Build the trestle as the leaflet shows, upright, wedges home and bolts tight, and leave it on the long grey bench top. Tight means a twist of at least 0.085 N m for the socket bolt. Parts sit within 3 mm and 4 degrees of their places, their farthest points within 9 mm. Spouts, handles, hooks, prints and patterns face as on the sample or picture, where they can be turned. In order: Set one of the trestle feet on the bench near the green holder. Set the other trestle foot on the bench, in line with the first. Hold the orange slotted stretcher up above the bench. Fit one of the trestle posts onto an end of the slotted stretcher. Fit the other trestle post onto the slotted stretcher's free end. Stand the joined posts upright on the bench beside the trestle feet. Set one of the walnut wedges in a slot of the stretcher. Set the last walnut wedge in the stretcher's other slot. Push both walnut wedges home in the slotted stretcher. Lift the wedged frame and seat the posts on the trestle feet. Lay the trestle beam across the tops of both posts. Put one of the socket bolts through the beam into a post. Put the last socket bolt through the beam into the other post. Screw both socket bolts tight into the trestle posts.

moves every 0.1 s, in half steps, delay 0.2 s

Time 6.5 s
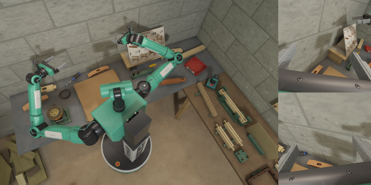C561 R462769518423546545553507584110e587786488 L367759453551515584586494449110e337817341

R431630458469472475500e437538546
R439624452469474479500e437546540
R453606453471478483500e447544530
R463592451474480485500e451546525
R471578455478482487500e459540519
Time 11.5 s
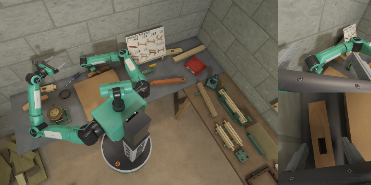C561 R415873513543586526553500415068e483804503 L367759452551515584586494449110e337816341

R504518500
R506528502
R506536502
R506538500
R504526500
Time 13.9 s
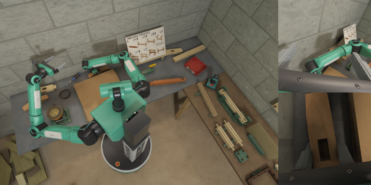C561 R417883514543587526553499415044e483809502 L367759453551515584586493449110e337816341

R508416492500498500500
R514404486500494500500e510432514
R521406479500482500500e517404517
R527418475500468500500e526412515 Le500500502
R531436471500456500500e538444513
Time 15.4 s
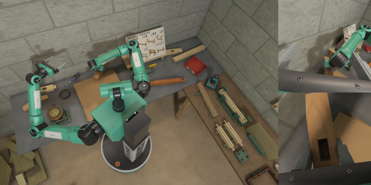C561 R428851501521587545591499459044e502782510 L367759453551515584586493449110e337816341

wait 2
R502498500
hold
R504498498
hold
R502498498 B500501499
B498507489
B496518471
B495529454
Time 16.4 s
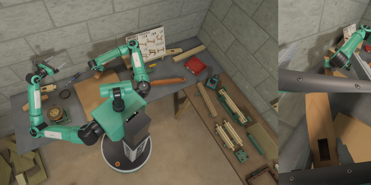C561 R430851501521587544591499458044e503782509 L367759453552515584585493448110e336816341

B494535446
B494534447
B495527456
B497516473
B497508486
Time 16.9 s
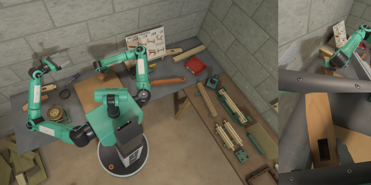C561 R446851496529587540582499443044e520782492 L376759459566515574575494434110e326816355

B495511481
B491522463
B488531448
B487534444
B488531450
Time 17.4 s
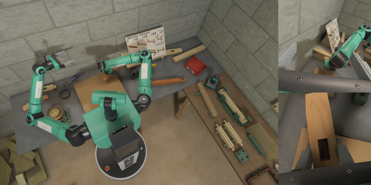C561 R458851491533587536575499434044e530782478 L385759463574515565567493426110e323816365

B491523463
B495511481
B496507485
B491513474
B485523456
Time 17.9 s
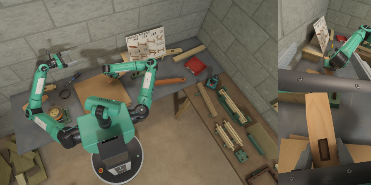C561 R468851483537587532567499426044e539782462 L392759464581515556558493419110e320816374

R498492490502500500500 B481529446
R496492492 B480530446
B483526454
B489516470
hold
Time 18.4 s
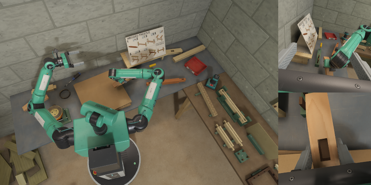C561 R486851467542587526553500415044e552782434 L407758461590515541543494410110e320816386

hold
hold
hold
hold
hold
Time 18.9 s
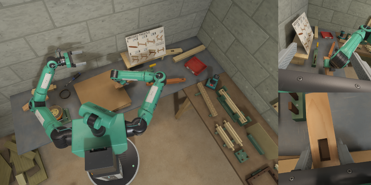C561 R488851466543587525551499414044e553782431 L410759462591515539541493409110e321816387

hold
hold
hold
hold
R506498496500494500500 L494504494
R514500496500486500500 L482512491
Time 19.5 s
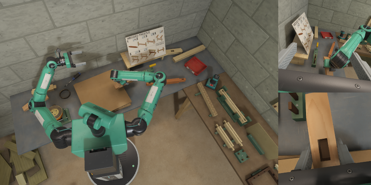C561 R488851466543587525551499414044e553782431 L409759462591515539541493409110e320816387

R526502495500472500500 L458532485498498504500
R536504493502458500500 L437550478498498506500
R542508491502446500500 L419562473498498508500
R542512491500440500500 L411570471498498508500
R540520491500440500500e578502446 L407574469496496510500
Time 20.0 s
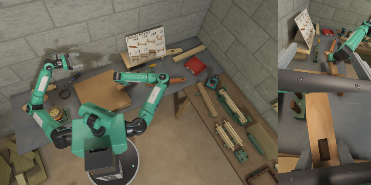C561 R494852465535587535571500429044e565782424 L399767458590518540542494409110e313822376

R536526493500440500500e574502444 L405576471496496510493
R532532493500440500500 L405574471496496512500
R528538491500440500500 L405574469496496512493
R524542491502438502500 L403572469496496512500
R520542493502438502500 L403572469496496510494
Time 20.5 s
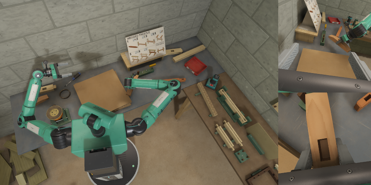C561 R504859463512587548597499477044e584784409 L374787451586527543546495411097e302826352

R516546492500440500500e539510453 L403572469494496510500
R512550494500444500500e527504467 L403570471496496512494
R506554496500454500500 L401570471496496512500
R504556496500468500500 L403568469496496510495
R502542496500484500500 L403570467496496510500
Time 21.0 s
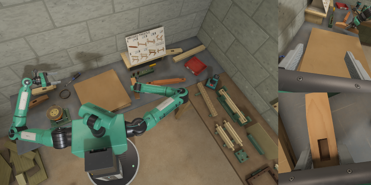C561 R508872462485587547595500531044e594788398 L348806443581537545550496413085e296824332

R500522498 L401568467496496512494
R500508498 L401568467496496512500
R502502498500500500500 L401568469496496512500
L401568467494496512500
L401568467494496512500
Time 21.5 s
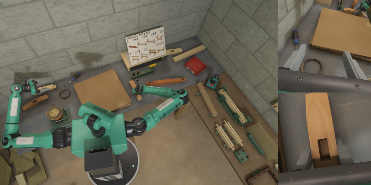C561 R508881461480587545591500541044e593790399 L324823435576545546553497415074e294820320

L403568469496496510500
L405570469496496510497
L407574469496496512500
L409576471496496512500
L421584476496496510500
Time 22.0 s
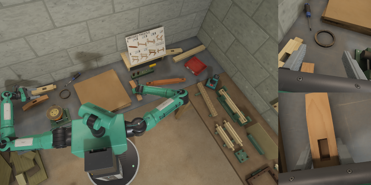C561 R508881461480587545591500541044e593790398 L298841427570554546556498417073e294819315

L435588480496496510500
L456584489
L476572495500498506500
L494548500
L502524500
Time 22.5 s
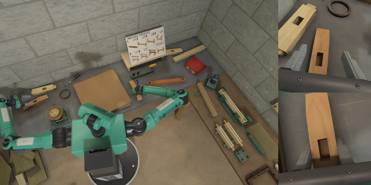C561 R508881461480587545591500541044e593790398 L277866421564561547559500419071e296826320

hold
L502500498
hold
hold
hold
